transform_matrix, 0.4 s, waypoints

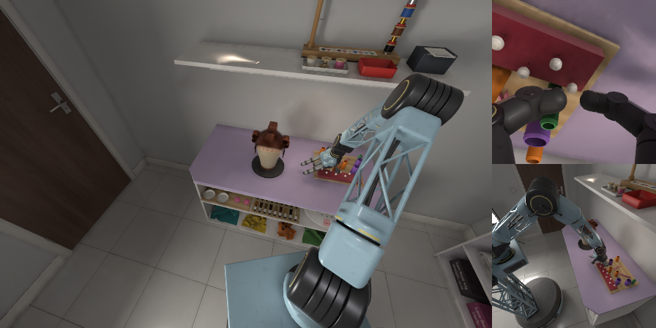R 696 -401 57, 26 -1 -96, 4 100 0, 13, tips 0 -20 158, 30 122 160, 0 16 160, -30 122 160. Base. Camera 18 190 939, 66 -10 -74, -15 -99 0
matrix: -0.964 0.044 0.263 0.696 0.042 0.999 -0.012 -0.401 -0.263 0.000 -0.965 0.057; gripper: 0.013; thumb: 0.000 -0.020 0.158; index: 0.030 0.122 0.160; middle: 0.000 0.016 0.160; ring: -0.030 0.122 0.160
base: 0.000 0.000 0.000

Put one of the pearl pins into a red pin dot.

matrix: -0.964 0.044 0.264 0.695 0.042 0.999 -0.013 -0.401 -0.264 -0.001 -0.965 0.050; thumb: 0.000 -0.020 0.157; index: 0.030 0.125 0.156; middle: 0.000 0.017 0.160; ring: -0.030 0.125 0.156
